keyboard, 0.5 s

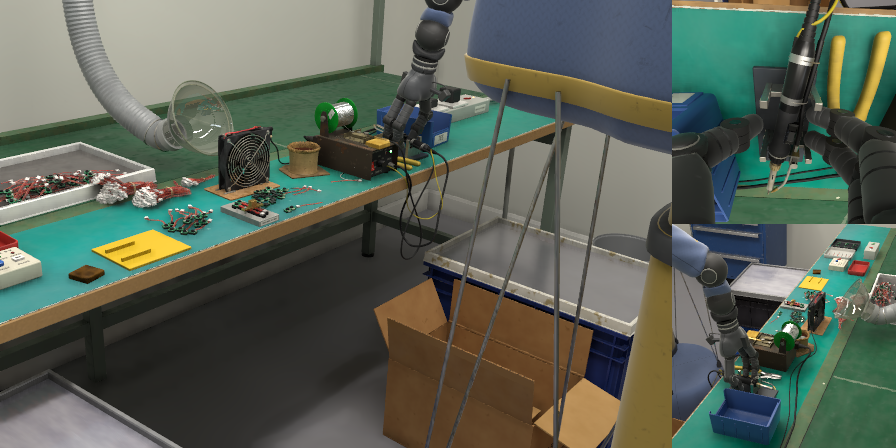R 193 527 1891, -15 98 15, -67 1 -74, 44, tips 0 -34 176, 15 33 178, -15 34 178. Camera 574, 2 37 93, 100 -4 0

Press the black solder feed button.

> r17 z2 middle 0 -1 1
